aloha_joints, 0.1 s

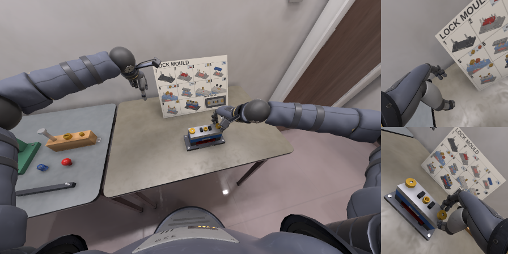R joints 85 60 -97 125 47 -53 55, 502 -166 106, 8 4 -100, 91 41 9, 31, tips 15 24 124, 24 70 126, 6 70 125, -10 40 66, -21 39 59. L joints 95 37 -92 88 60 -74 65, 661 179 194, 1 0 -100, -99 -17 -1, 67, tips 15 -6 124, 24 -88 125, 7 -88 125, -10 -40 66, -22 -39 60. Torso joints 596. Camera 127 -6 563, 63 -5 -77, -7 -100 0
[1.654, 0.640, -1.599, 1.538, 1.053, -1.293, 1.142, 0.70, 0.015, -0.006, 0.124, 0.024, -0.088, 0.125, 0.007, -0.088, 0.125, -0.010, -0.040, 0.066, -0.022, -0.039, 0.060, 1.478, 1.044, -1.695, 2.176, 0.821, -0.925, 0.965, 0.32, 0.015, 0.024, 0.124, 0.024, 0.070, 0.126, 0.006, 0.070, 0.125, -0.010, 0.040, 0.066, -0.021, 0.039, 0.059, 0.596]

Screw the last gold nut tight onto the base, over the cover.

[1.655, 0.639, -1.599, 1.538, 1.053, -1.293, 1.142, 0.70, 0.015, -0.006, 0.124, 0.024, -0.088, 0.125, 0.007, -0.088, 0.125, -0.010, -0.040, 0.066, -0.021, -0.039, 0.060, 1.478, 1.046, -1.694, 2.178, 0.821, -0.926, 0.966, 0.23, 0.015, 0.028, 0.124, 0.024, 0.064, 0.126, 0.006, 0.065, 0.125, -0.010, 0.040, 0.066, -0.021, 0.039, 0.059, 0.596]
